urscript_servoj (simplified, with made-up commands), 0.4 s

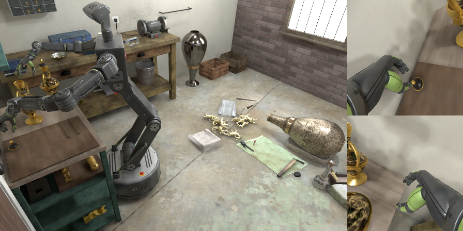R joints 64 43 -47 62 92 -61 -18, 645 -278 1018, 2 34 -94, 89 42 17, 65, tips 15 7 124, 24 86 125, 6 87 125, -10 40 67, -21 39 60. L joints 73 48 -83 75 67 -40 14, 642 286 931, 11 4 -99, -94 33 -9, 30, tips 15 -25 124, 23 -70 125, 6 -70 125, -10 -40 66, -22 -39 59. Torso joints 471. Base. Camera -20 1547 1785, -19 -79 -58, -97 24 0
right: servoj([1.1164, 0.7565, -0.8266, 1.0799, 1.5980, -1.0562, -0.3055])
right: rq_move(83)
right: set_thumb([0.015, 0.007, 0.124])
right: set_index([0.024, 0.086, 0.125])
right: set_middle([0.006, 0.087, 0.125])
right: set_ring([-0.010, 0.040, 0.067])
right: set_little([-0.021, 0.039, 0.060])
left: servoj([1.2745, 0.8388, -1.4526, 1.3138, 1.1718, -0.7053, 0.2373])
left: rq_move(175)
left: set_thumb([0.015, -0.025, 0.124])
left: set_index([0.023, -0.070, 0.125])
left: set_middle([0.006, -0.070, 0.125])
left: set_ring([-0.010, -0.040, 0.066])
left: set_little([-0.022, -0.039, 0.059])
set_torso([0.471])
set_base([0.000, 0.000, 0.0000])

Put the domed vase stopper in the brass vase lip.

right: servoj([1.1160, 0.7574, -0.8264, 1.0817, 1.5981, -1.0563, -0.3046])
right: rq_move(82)
right: set_little([-0.021, 0.039, 0.059])
left: servoj([1.2562, 0.7573, -1.4266, 1.0920, 1.3694, -0.7467, 0.0388])
left: rq_move(170)
left: set_thumb([0.015, -0.024, 0.124])
left: set_little([-0.021, -0.039, 0.059])
